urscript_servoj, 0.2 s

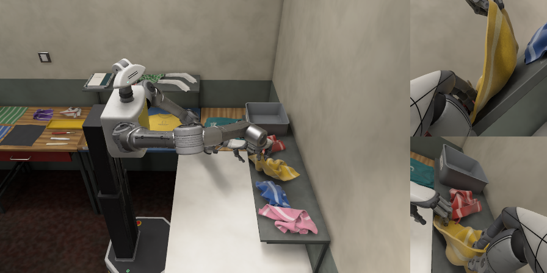R joints 109 60 -109 98 118 -32 -7, 710 -164 477, 0 0 -100, 60 80 0, 0, tips 17 42 135, 24 55 136, 2 52 136, -12 50 131. L joints 38 27 -59 105 -20 -60 72, 683 1 319, 57 -15 -81, -78 21 -59, 62, tips 12 -12 134, 25 -89 135, 7 -90 135, -11 -90 131. Torso joints 904. Base. Camera 450 -1328 1485, -1 80 -61, 100 1 0
servoj([1.8985, 1.0552, -1.8980, 1.7168, 2.0646, -0.5619, -0.1245]) # right
rq_move(255) # right
set_thumb([0.017, 0.042, 0.135]) # right
set_index([0.024, 0.055, 0.136]) # right
set_middle([0.002, 0.052, 0.136]) # right
set_ring([-0.012, 0.050, 0.131]) # right
servoj([0.6548, 0.4653, -1.0321, 1.8246, -0.3533, -1.0533, 1.2479]) # left
rq_move(103) # left
set_thumb([0.012, -0.012, 0.134]) # left
set_index([0.025, -0.089, 0.135]) # left
set_middle([0.007, -0.090, 0.135]) # left
set_ring([-0.011, -0.090, 0.131]) # left
set_torso([0.904])
set_base([0.000, 0.000, 0.0000])

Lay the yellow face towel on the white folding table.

set_thumb([0.021, 0.075, 0.119]) # right
set_index([0.020, 0.034, 0.126]) # right
set_middle([0.006, 0.042, 0.130]) # right
set_ring([-0.011, 0.051, 0.132]) # right
servoj([0.6466, 0.4598, -1.0333, 1.8100, -0.3666, -1.0401, 1.2545]) # left
set_middle([0.006, -0.090, 0.135]) # left
set_base([0.000, 0.000, 0.0001])
